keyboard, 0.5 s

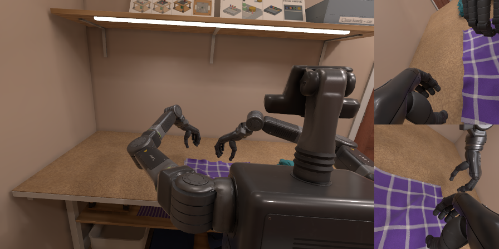R 201 404 776, 1 100 0, -83 1 56, 41, tips 14 19 124, 21 75 125, 4 75 125, -13 75 122, -27 77 109. L 51 423 930, 5 100 3, -87 6 -49, 40, tips 14 -19 125, 21 -75 126, 4 -75 126, -13 -75 122, -28 -78 110. Base. Camera 510, 2 31 95, 100 -6 0

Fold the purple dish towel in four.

R> a78 f13 s51 q12 l1 x1 L> a12 f8 s21 e13 j1
